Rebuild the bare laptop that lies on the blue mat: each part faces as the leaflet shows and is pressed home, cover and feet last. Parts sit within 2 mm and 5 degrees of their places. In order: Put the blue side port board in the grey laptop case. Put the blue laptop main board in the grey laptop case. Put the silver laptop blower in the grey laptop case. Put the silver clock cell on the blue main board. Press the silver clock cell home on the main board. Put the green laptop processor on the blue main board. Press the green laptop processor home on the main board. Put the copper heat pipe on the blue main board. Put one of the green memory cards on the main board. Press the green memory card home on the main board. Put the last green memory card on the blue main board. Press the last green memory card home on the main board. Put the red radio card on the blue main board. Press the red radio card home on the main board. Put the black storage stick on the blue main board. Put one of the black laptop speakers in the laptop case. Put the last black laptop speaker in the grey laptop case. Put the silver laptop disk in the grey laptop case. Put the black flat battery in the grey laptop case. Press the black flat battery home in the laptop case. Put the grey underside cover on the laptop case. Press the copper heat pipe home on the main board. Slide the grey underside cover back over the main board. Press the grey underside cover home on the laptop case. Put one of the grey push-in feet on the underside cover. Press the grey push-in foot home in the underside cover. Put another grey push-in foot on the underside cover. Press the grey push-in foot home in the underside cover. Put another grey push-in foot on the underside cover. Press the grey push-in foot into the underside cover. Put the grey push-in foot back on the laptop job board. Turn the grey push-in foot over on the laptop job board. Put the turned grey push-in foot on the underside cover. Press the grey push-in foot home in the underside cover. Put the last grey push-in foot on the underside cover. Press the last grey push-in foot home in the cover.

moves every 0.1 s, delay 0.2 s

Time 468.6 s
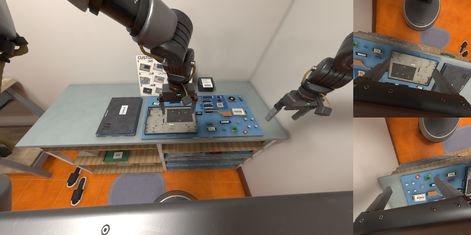C551 R614603330500600500400500495110e637506279 L501596333500600500400500495110e456490301

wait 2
L499500500500498500500
L497500501500495499500
L495500502500491499500
L494500502500488499500
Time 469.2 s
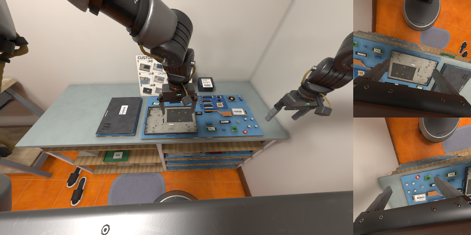C551 R614603330500600500400500495110e637506279 L501596333500600500400500493110e456490301

L493501503500485499500
L491501504500481498500
L489501505499477498500
L486502505499474498500
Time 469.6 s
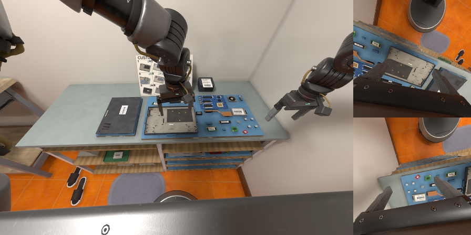C551 R614603330500600500400500495110e638506279 L499596334502600500403502475110e452490303

L484503505499471498500
L483503505499468497500
L481503505498466497500
L479504506498463498500
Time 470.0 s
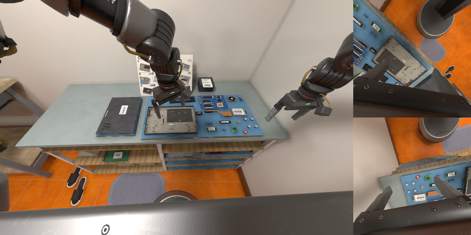C551 R614603330500600500400500495110e638506279 L493597336505600500419504441110e445492306

L477506506497460498500
L476507506497458498500
L474507505497456498500
L472508504497455498500
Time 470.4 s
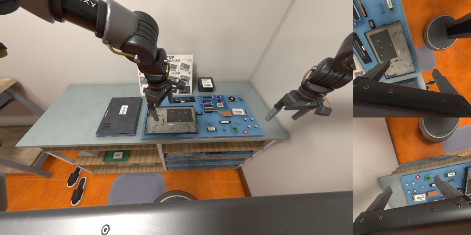C551 R614603330500600500400500495110e637506279 L485599339508600500461503408110e433496309

L470509503496453498500
L468510503495452498500e464519505
L467511502495451499500e464520503
L466512501495450499500e463520501
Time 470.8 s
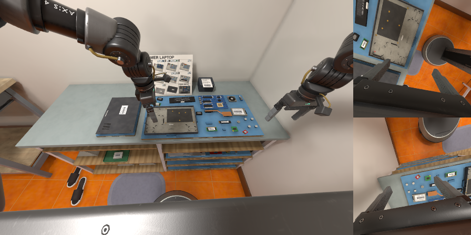C551 R614603330500600500400500495110e638506279 L474602340511599501523499403110e420501312

L465513500495450500500e464519499
L464513498495450500500e464520498
L464514496495450500500e465521496
L464514495495450500500e466521494
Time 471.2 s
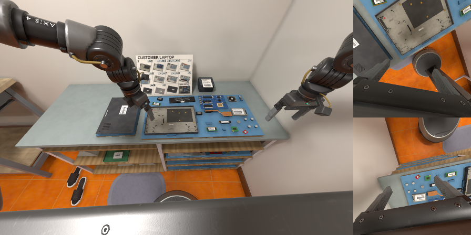C551 R614603330500600500400500495110e638506279 L460607341511599502580492440110e405509312

L464515494495452500500e467521492
L464515493496453501500e469520491
L464515491496454501500e470520490
L466514491496455501500e472520489
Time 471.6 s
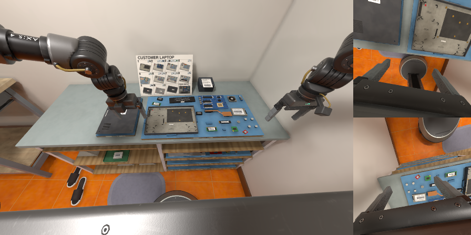C551 R614603330500600500400500495110e638506279 L446613339510599502599490504110e391517310

L467513490496458501500e474519488
L469513489496460502500e475518488
L471512489497462502500
L472512488497464502500
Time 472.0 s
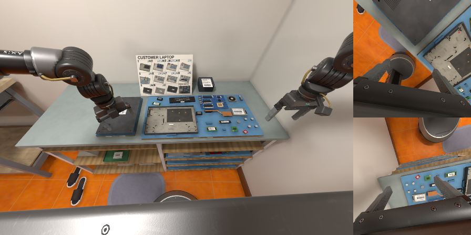C551 R614603330500600500400500495110e638506279 L432618335507600502578493562110e379525305

L474511488498467502500
L476509489498470502500e483514488
L478508489499473502500e484514488
L480507490499476502500
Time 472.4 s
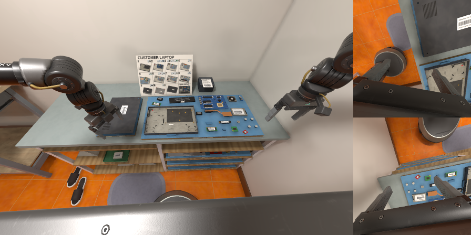C551 R614603330500600500400500495110e638506279 L421623330504600501540497592110e371531300

L483507491499479502500
L486505493499483502500
R500500500 L489504494499486501500
L492503495499490501500
